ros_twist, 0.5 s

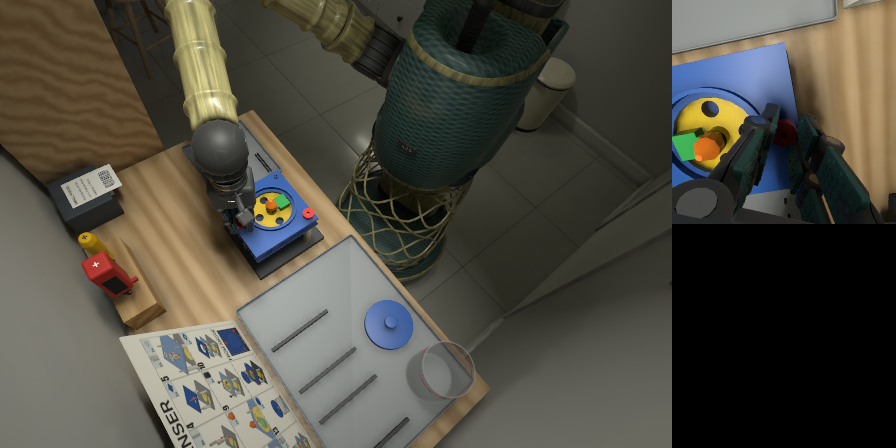R 691 -147 162, 0 0 -100, 73 -68 0, 20. Camera 916 192 879, -42 -22 -88, -60 80 9

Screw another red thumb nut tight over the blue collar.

twist: {linear: {x: -0.001, y: 0.001, z: 0.000}, angular: {x: -0.01, y: 0.01, z: -2.08}}
gripper: {position: 0.015}
